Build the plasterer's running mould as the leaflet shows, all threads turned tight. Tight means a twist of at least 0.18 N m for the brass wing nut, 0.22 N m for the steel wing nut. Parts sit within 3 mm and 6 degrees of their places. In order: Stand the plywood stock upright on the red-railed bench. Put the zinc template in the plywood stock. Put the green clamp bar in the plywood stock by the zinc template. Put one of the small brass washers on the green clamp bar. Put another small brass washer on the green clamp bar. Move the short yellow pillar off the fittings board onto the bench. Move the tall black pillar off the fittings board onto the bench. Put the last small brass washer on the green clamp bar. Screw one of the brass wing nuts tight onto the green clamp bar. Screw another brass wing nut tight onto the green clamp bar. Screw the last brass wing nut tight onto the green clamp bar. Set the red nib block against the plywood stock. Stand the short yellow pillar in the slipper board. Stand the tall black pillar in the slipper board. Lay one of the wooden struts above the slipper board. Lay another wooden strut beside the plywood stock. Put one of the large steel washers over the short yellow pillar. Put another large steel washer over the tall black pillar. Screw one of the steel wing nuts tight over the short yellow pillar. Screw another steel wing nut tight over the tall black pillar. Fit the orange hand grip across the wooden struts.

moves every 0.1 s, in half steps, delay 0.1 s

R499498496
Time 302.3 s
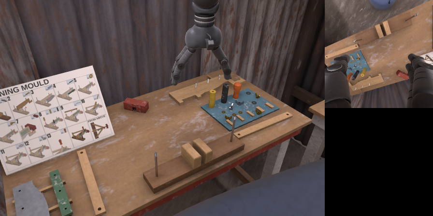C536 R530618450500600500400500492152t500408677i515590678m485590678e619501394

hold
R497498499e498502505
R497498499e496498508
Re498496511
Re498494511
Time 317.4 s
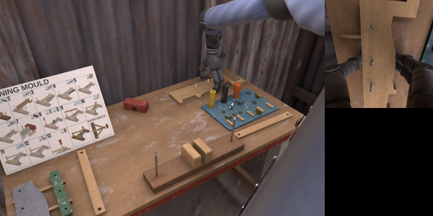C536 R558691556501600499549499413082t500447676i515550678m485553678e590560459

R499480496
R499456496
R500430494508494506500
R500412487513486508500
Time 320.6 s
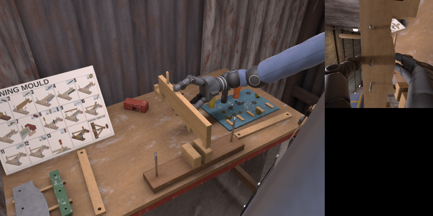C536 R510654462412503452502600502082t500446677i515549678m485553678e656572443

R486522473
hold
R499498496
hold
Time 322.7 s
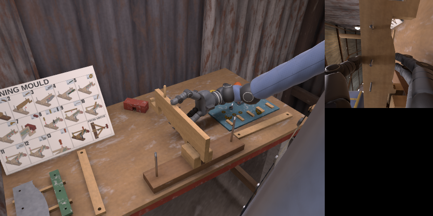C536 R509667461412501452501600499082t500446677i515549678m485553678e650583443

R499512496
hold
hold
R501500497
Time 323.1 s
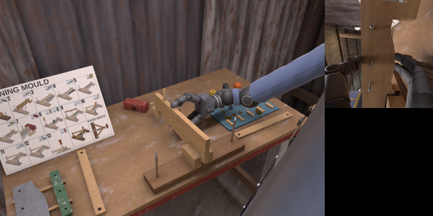C536 R509669461413500452502600498082t500445677i515548678m485551678e649584443

hold
hold
hold
hold
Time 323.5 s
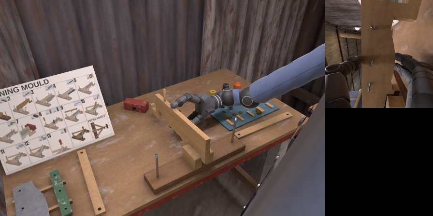C536 R509669460413500452502600497081t500446677i515548678m485551678e649584443

hold
hold
R498486501
R498476501
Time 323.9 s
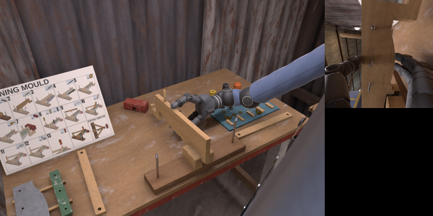C536 R509669460413500452502600497081t500446677i515548678m485551678e649584443

R498470501t500530495m500478497
R499466498
R499464496
R501466496
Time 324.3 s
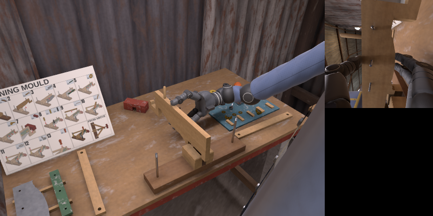C536 R509664461412501452501600499081t500446677i515549678m485552678e652580443

R499468496
R499468498
R499472498
R499478496
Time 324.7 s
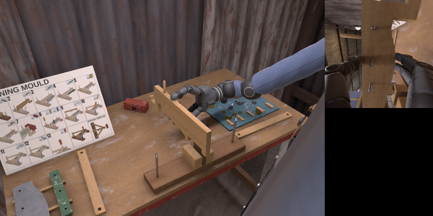C536 R509658461412501452501600500081t500446677i515549678m485552678e654576443

R499486496
hold
hold
hold
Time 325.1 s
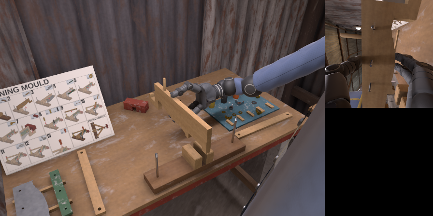C536 R509656461412501452501600499081t500446677i515549678m485552678e654576443

R503498497503502501500
R507502495508502504500
R507512495505502502500
R501518496
R499524496
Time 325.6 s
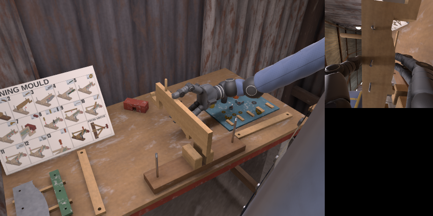C536 R510660460412501453499600503081t500446677i515549678m485552678e654577443

R497524497
R499524496
R499524498
R501526497
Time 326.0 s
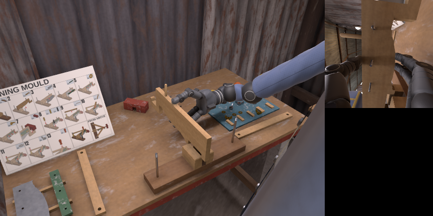C536 R510666460412501453500600502081t500446676i515549678m485552678e652581443

R499524498
R499512496
hold
hold
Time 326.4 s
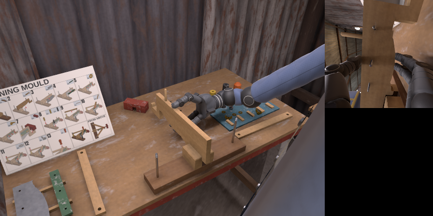C536 R510669461412500453500600501081t500446676i515549678m485551678e650584442

hold
hold
hold
hold
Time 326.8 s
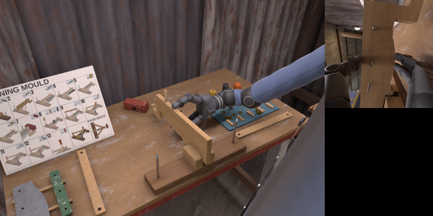C536 R510669460412500453500600500081t500446676i515549678m485551678e651584442

hold
hold
hold
R498486501
R498476501
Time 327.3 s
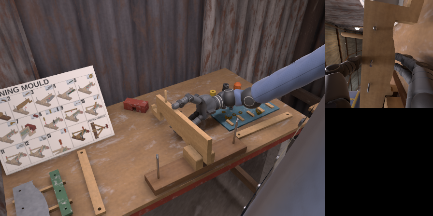C536 R510669460412501453500600501081t500446676i515549678m485551678e651584442

R498468501
R499466498
R499466498
R499466496
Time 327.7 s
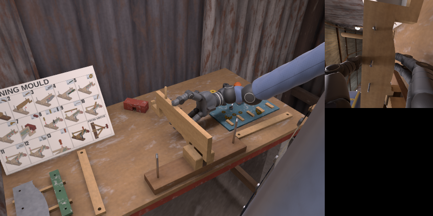C536 R510664461412501453500600503081t500446676i515549678m485551678e653580443

R501468496
R501468497
R499472496
R499478496e497494503
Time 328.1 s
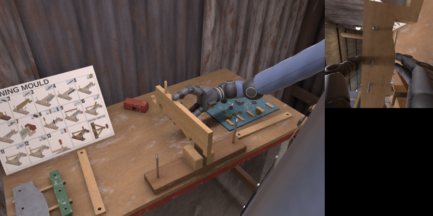C536 R510658460412501453500600503081t500446676i515549678m485551678e655576442

hold
hold
hold
hold
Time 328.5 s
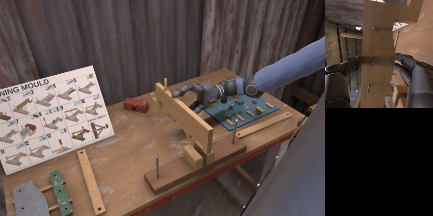C536 R510657460412501453499600503081t500446676i515549678m485551678e655575443

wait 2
R503496497503500501500
R507500495507500502500
R505508496
R501518496
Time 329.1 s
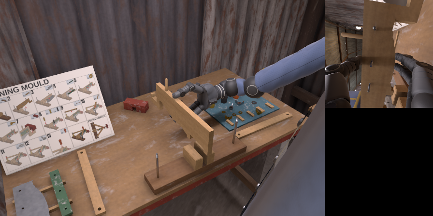C536 R511658460412502453498600506081t500446676i515549678m485551678e655575443

R497524497
R497524497
R499524496
R501524497
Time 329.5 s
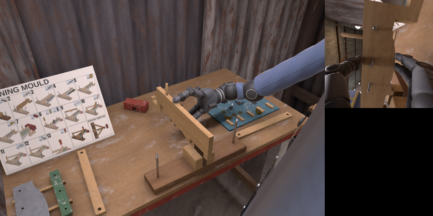C536 R510663460412501453498600506081t500446676i515549678m485551678e652579443

R501524497
R499522496
R499514496
hold
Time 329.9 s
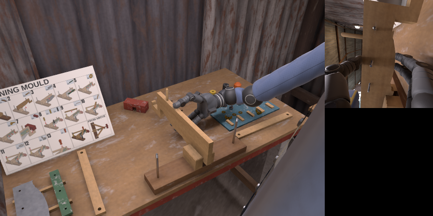C536 R511669460412501453498600506081t500446676i515549678m485551678e651582443

hold
hold
hold
hold
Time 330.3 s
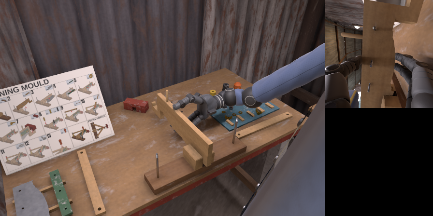C536 R511669460412502453498600506081t500446676i515549678m485551678e651582443

R499498498
R499508498
R499520496
R499526496
R501526496
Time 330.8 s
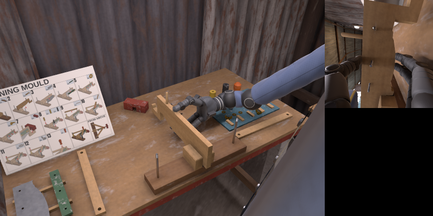C536 R511675460412502453498600506081t500446676i515549678m485551678e649585443

R499514496
hold
hold
hold
Rt500515499i500488499m500489499
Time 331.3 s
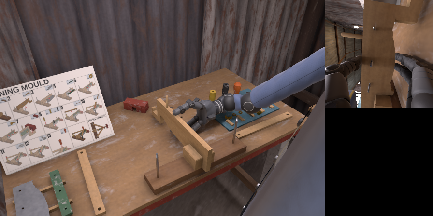C536 R510676460412502453498600506082t500446676i515550678m485551678e648587442

Rt500501500i500499500m500499500
Rt500498500i500501500m500501500
Rt500497500i500502500m500502500
Rt500496500i500502500m500502500
Rt500494500i500508500m500505500
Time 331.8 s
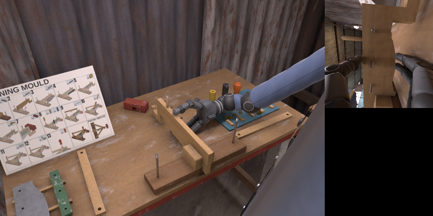C536 R510676460412502453499600506089t500443676i515553678m485556678e648587442

R501498497t500496500i500508500m500504500
Rm500503500
Ri500501500
hold
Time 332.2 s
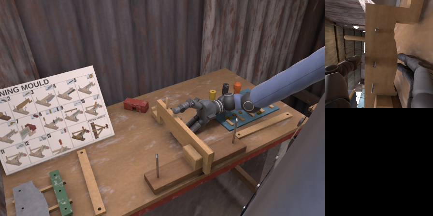C536 R510676460412502453499600506098t500440677i515560678m485561678e648587442

hold
Ri500499500m500499499
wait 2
R494494494506500492500t500496500i500503500m500503499
R489492491512500481500t500495500i500505500m500505499e507446514
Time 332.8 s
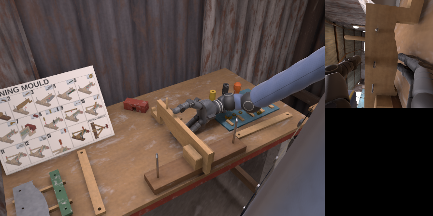C536 R510676460412505453502600508099t500439677i515560678m485561678e648584443

R485490488514500478500t500492500i500508500m500509499
R487492487512500479500t500497500i500504500m500505500
R488492489511500482500t500492500i500508500m500510500
R494494494508500487500t500494500m500508500
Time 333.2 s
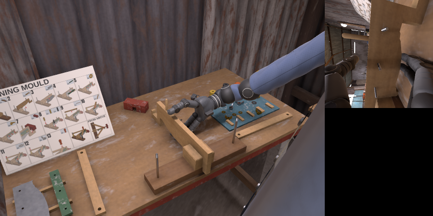C536 R507675458414522455516597516114t500432677i515568678m485570678e649571447

R514496504504498492500i500504500m500503500
R535496515t500509500i500496500m500494501
R550496527499500498500t500515500i500489500m500487500
R557492531499502496500t500512500i500489500m500487500
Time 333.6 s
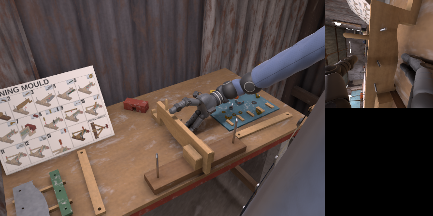C536 R514675462415526455520596517109t500436677i515567678m485568678e652568446

R562478532492504490500t500505500i500489500m500488500
R558462528485506480500i500489500m500488500
R528436507480508473500t500502500i500489500m500488500
R490412484477510470500t500505500i500489500m500489500
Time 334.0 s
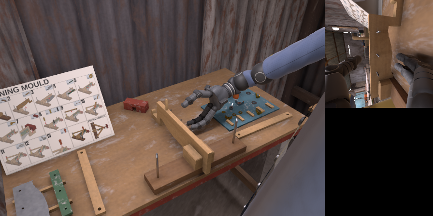C536 R524666467416533456535594504087t500442677i515552678m485551678e661559443

R455406463476514466500t500508500i500495500m500495500e515436499
R434410451472516461500t500508500i500495500m500496500e499442504
R422422446469520460500t500499500i500498500
R419434443469522458500t500504499i500492499m500493499
